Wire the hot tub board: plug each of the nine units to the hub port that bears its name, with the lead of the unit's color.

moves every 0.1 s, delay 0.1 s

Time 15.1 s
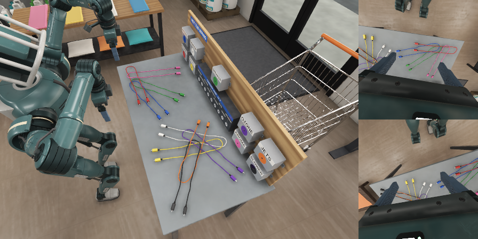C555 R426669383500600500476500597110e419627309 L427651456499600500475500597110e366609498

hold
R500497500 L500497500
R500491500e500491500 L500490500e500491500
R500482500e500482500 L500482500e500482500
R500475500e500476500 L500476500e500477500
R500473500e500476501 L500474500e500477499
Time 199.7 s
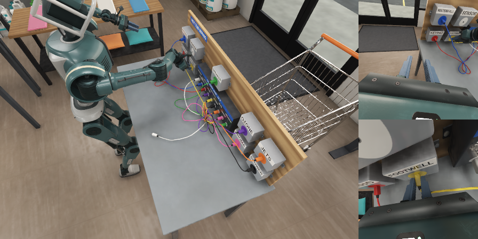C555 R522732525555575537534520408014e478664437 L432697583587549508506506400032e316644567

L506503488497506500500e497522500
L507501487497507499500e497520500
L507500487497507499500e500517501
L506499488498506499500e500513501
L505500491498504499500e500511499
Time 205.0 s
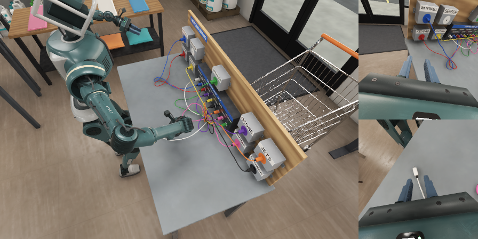C555 R478734393442576529544500590030e454658341 L436697574588547492491500400032e316655567

hold
R500501500
hold
R500501501
R494505503500499500500
R486512506500498500500
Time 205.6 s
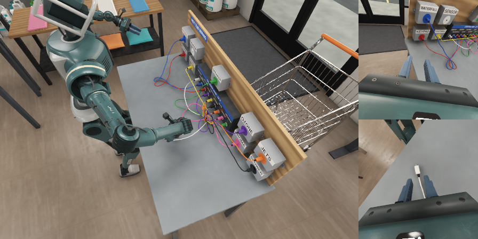C555 R476736393442576527542500591030e454658341 L436697574588547492491500400032e316655567

R479519509500498500500
R477524510499498500500
R482520507
R490513504500499500470
R497505502
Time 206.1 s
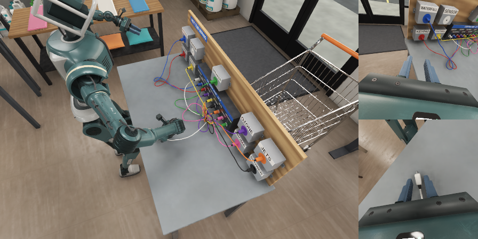C555 R467746397441577525539500592029e455660342 L436697574588547492491500400032e316655567

hold
R500500500
hold
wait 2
R500495500500502500500
R500487501500504499500
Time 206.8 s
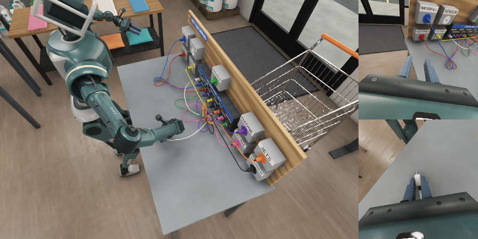C555 R467746397441576525539500592014e455660341 L436697574588547492491500400032e316655567

R501473503499509497500
R502460506497516496500
R503450513495523493500
R505448520493526491500
R507451527490527489500
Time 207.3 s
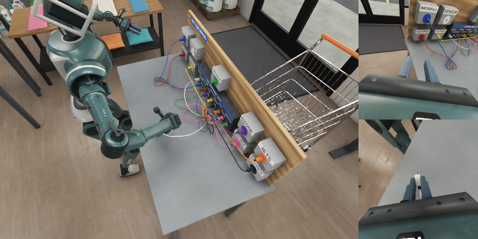C555 R468728401456583535562500578014e440656333 L436697574588547492491500400032e316655567

R510456534488528489500
R511463540487528490500
R513467546486529492500
R514472551487530494500e552484533
R515477555490531496500e557478544
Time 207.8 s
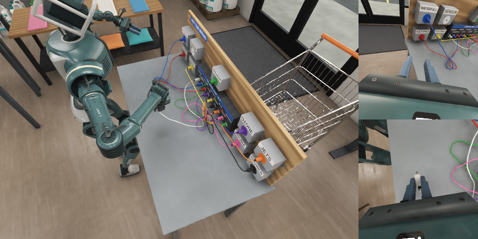C555 R473709418485595529590500544014e446653336 L436697574588547492491500400032e316655567

R517481559495531498500e553476550
R517484560500532500500
R517487560507531500500
R517491559512531499500
R517494557515530498500
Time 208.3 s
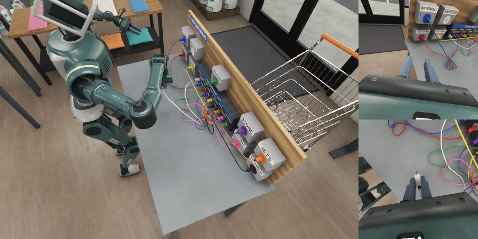C555 R483699451505596527599499486014e474643363 L436697575588547492491500400032e316655567

R517496555516529495500
R518498555517529493500e516497536
R518501555516528491500e517501544
R520502554514528491500e516504554
R520503555511528492500
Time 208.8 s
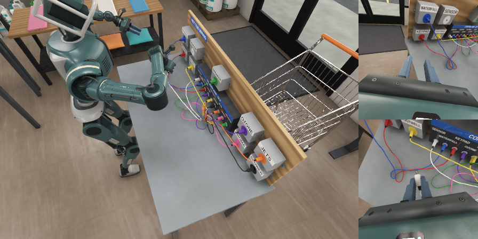C555 R492697480533584542580499440014e483642386 L436697574588547492491500400032e315655567

R519505549508523494500
R518504541505517496500
R514504526502510498500
R510503514501505499500
R505503505
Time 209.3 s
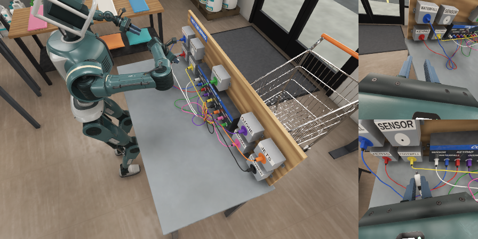C555 R500699501553577537558500418014e485645408 L436697575588547492491500400032e315656567

hold
hold
hold
R503500506500502500500
R506501515500505501500
R513503530500510501500
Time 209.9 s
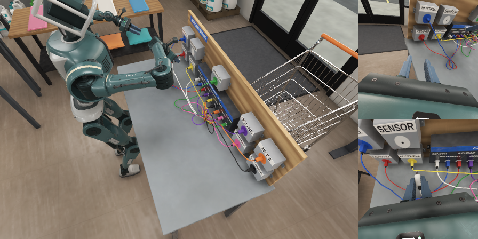C555 R502700503554576536555500417014e485646411 L436697574588547492491500400032e315656567

R520505542500515500500
R525505543499516500500
R527504538500513500500
R523502525501508500500
R515501513
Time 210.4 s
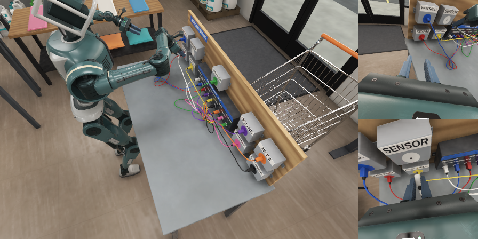C555 R514702522560577522535500406014e479650436 L436697575588547492491500400032e315656567

R508500505
R503500502500500500500
hold
hold
R503500501500500499500
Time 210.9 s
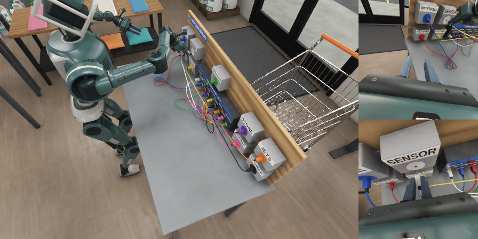C555 R517702524560577522534500406014e478651438 L436697574588547492491500400032e315656567

R507500502
R508500502
R507500502
R506500502
R505500503
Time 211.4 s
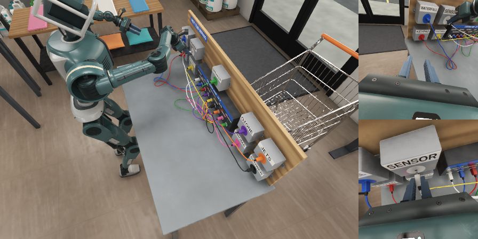C555 R520702524561576522534500406014e478651438 L436697574588547492491500400032e315656567

R506501503
R508501503
R510502503
R510503504
R510503503
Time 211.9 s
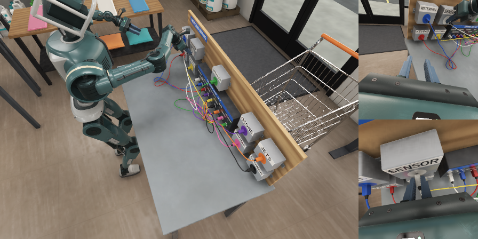C555 R522702525560577521534500406014e477652440 L436697574588547492491500400032e315656567

hold
hold
R503502501
R501501500501500499512
R500500500
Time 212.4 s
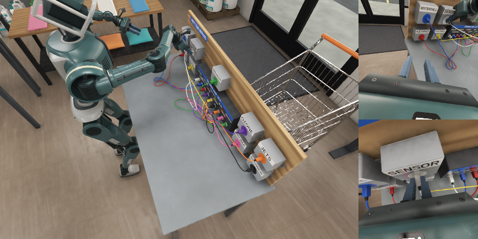C555 R523702526561576522534500406020e477652440 L436697574588547492491500400032e315656567

hold
hold
R499500499500500500506
R497497497
R493493492500500501500
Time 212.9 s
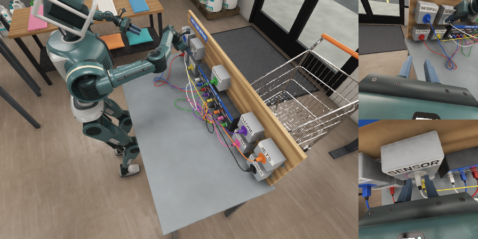C555 R522701525561576522534500406032e477652439 L436697575588547492491500400032e315656567

R488488479499500502500e510487477
R485487464499500502500e514482464 Le501501499
R487490448498500504500
R491495438497500507500
R496496434497500509500
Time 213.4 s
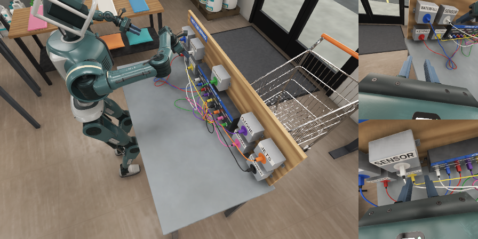C555 R516697509557579521534500406032e482646426 L436697575588547492491500400032e315656567

R498498432496500511500
R500499432495500512500
R501499431495500511500
R501500431496500510500e492499441
R502500432497500508500e487499441
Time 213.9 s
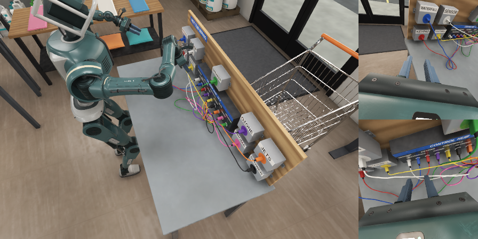C555 R515696470540590515534500406032e484644388 L436697574588547492491500400032e315656567

R503500432e481500439
R503501431499500500500
R503500432501500496500
R503500432502500492500
R502501432504501489500
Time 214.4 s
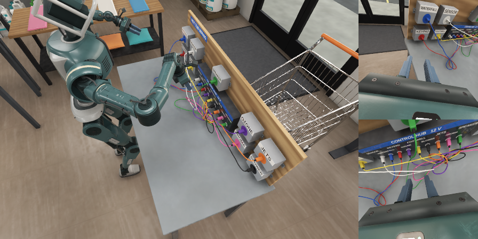C555 R516696439541590515534500406032e474646362 L436697574588547492491500400032e315656567

R502501433505501486500
R502501433505501483500
R502501433506500481500
R500501433506500481500
R499501431506500481500e415510474
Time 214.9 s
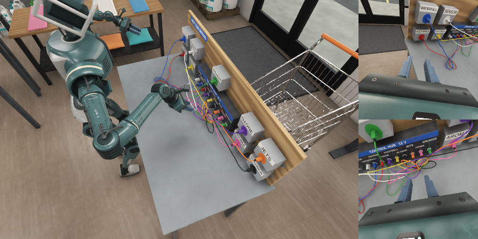C555 R516696401566571524534500406032e433655330 L436697574588547492491500400032e315656567

R497501432506500482500e420509485
R495500434506500484500e428504493
R492501441505500488500
R489501451503500491500
R490500466502500494500
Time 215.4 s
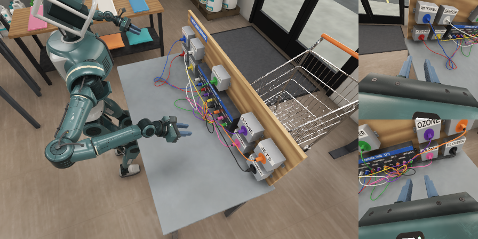C555 R513697372581551529534500406032e403656326 L436697574588547492491500400032e315656567

R493499481
R497499492500500499500
hold
hold
hold
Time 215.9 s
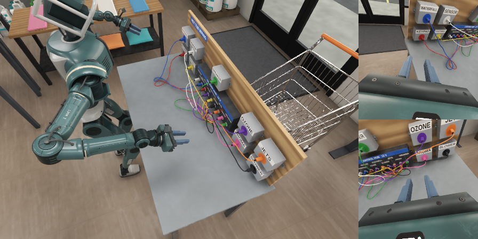C555 R511696365583547530534500406032e396650327 L436697574588547492491500400032e315656567

hold
hold
hold
hold
hold
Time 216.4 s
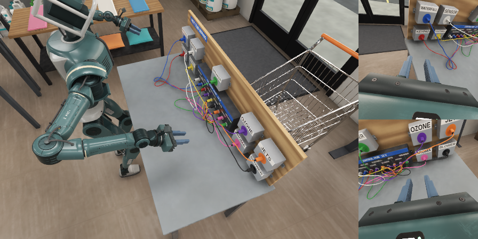C555 R511697365583547530534500406032e396650327 L436697574588547492491500400032e315656567

hold
hold
hold
hold
hold
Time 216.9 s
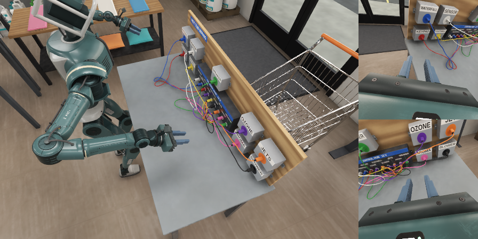C555 R511697365583547530534500406032e396650327 L436697574588547492491500400032e315656567

done
